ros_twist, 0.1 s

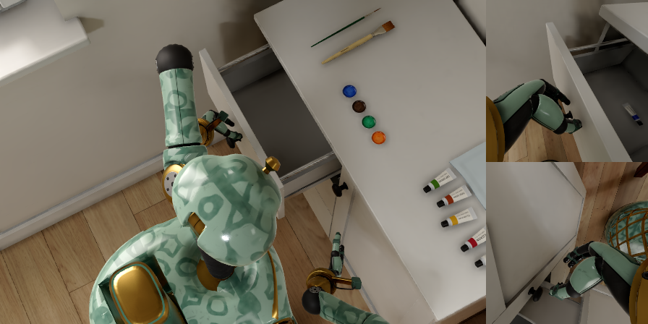R 321 26 672, 63 76 -16, 0 -21 -98, 50, tips 12 8 105, 18 70 106, 3 70 105. L 235 365 721, 62 -34 -70, 0 -90 44, 21, tips 12 -16 104, 13 -63 105, 5 -36 62. Camera 13 -318 2451, 11 33 -94, 89 -46 -6

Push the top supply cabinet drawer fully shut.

right_twist: {linear: {x: 0.000, y: 0.000, z: 0.000}, angular: {x: 0.00, y: 0.00, z: 0.00}}
right_gripper: {position: 0.050}
right_thumb: {thumb_x: 0.000, thumb_y: 0.000, thumb_z: 0.000}
right_index: {index_x: 0.000, index_y: 0.000, index_z: 0.000}
right_middle: {middle_x: 0.000, middle_y: 0.000, middle_z: 0.000}
left_twist: {linear: {x: 0.192, y: -0.002, z: -0.003}, angular: {x: 0.01, y: -0.03, z: 0.01}}
left_gripper: {position: 0.021}
left_thumb: {thumb_x: 0.000, thumb_y: 0.000, thumb_z: 0.000}
left_index: {index_x: 0.007, index_y: 0.010, index_z: -0.003}
left_middle: {middle_x: 0.000, middle_y: 0.000, middle_z: 0.000}
